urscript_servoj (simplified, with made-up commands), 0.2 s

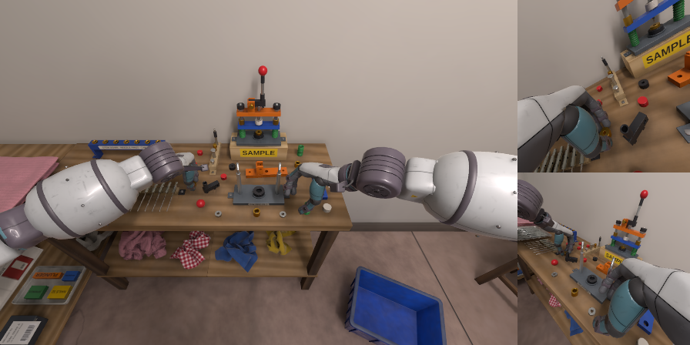R joints 94 64 -88 126 -128 40 -122, 605 -115 101, -9 34 -94, 93 37 5, 49, tips 21 23 153, 34 92 155, 9 93 155. L joints 72 51 -61 110 27 -73 66, 739 240 27, 5 0 -100, -98 -17 -4, 17, tips 22 -37 153, 34 -75 155, 9 -74 155. Torso joints 443. Base. Head 0 46. Camera 214 0 619, 69 0 -72, 0 -100 0
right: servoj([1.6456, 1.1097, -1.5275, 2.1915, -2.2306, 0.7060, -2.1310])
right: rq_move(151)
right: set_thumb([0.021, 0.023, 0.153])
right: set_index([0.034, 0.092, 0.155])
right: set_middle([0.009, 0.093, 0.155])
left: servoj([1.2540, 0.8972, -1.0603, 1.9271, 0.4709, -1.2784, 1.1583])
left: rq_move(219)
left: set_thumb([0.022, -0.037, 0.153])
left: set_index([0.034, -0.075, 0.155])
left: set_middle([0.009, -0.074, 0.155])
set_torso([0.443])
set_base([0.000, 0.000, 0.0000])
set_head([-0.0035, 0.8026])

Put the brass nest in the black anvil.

right: servoj([1.6309, 1.1784, -1.5486, 2.1026, -2.0552, 0.5546, -2.3005])
right: rq_move(150)
left: servoj([1.2538, 0.8972, -1.0606, 1.9255, 0.4709, -1.2777, 1.1577])
left: rq_move(252)
left: set_thumb([0.022, -0.046, 0.151])
left: set_index([0.033, -0.071, 0.153])
left: set_middle([0.009, -0.069, 0.153])
set_base([0.000, 0.000, -0.0003])
